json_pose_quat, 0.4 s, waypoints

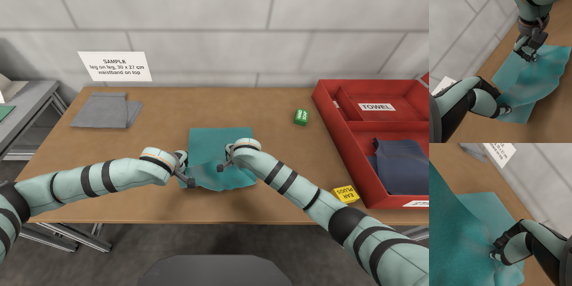R 499 -57 854, 0 0 -100, 98 21 -1, 3, tips 13 26 105, 18 41 105, 3 42 105. L 408 100 934, 0 0 -100, -98 17 0, 0, tips 14 -30 105, 18 -43 106, 4 -37 104. Base. Head 0 49. Camera 91 1 1467, 63 0 -78, 0 -100 0
{"right": {"position": [0.499, -0.057, 0.854], "rotation": [0.000, -0.628, -0.778, 0.003], "gripper": 0.003, "thumb": [0.013, 0.026, 0.105], "index": [0.018, 0.041, 0.105], "middle": [0.003, 0.042, 0.105]}, "left": {"position": [0.408, 0.100, 0.934], "rotation": [0.000, -0.643, 0.766, -0.002], "gripper": 0.000, "thumb": [0.014, -0.030, 0.105], "index": [0.018, -0.043, 0.106], "middle": [0.004, -0.037, 0.104]}, "base": [0.000, 0.000, 0.000], "head": [0.001, 0.848]}

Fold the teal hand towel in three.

{"right": {"position": [0.497, -0.056, 0.842], "gripper": 0.000, "thumb": [0.018, 0.068, 0.081], "index": [0.014, 0.013, 0.087], "middle": [0.005, 0.028, 0.097]}, "left": {"thumb": [0.019, -0.073, 0.079], "index": [0.015, -0.016, 0.089], "middle": [0.005, -0.025, 0.096]}, "head": [0.003, 0.847]}
